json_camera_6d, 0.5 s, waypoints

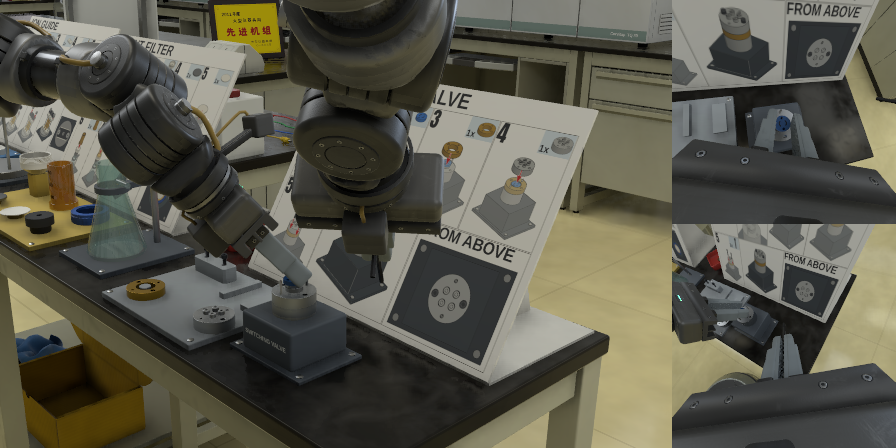R 35 18 718, 10 45 89, 99 5 -14, 3. L -45 47 879, 62 63 47, 37 30 -88, 21. Base. Camera 423, 0 -95 -32
{"right": {"position": [0.035, 0.018, 0.718], "rotation": [0.103, -0.893, 0.438, 0.989, 0.047, -0.138], "gripper": 0.003}, "left": {"position": [-0.045, 0.047, 0.879], "rotation": [0.692, -0.720, 0.051, 0.372, 0.295, -0.880], "gripper": 0.021}, "base": [0.000, 0.000, 0.000]}

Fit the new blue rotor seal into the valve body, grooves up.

{"right": {"position": [0.035, 0.018, 0.718], "rotation": [0.103, -0.893, 0.438, 0.989, 0.047, -0.138], "gripper": 0.000}, "left": {"position": [-0.045, 0.052, 0.880], "rotation": [0.693, -0.719, 0.046, 0.364, 0.295, -0.883], "gripper": 0.031}, "base": [0.000, 0.000, 0.000]}
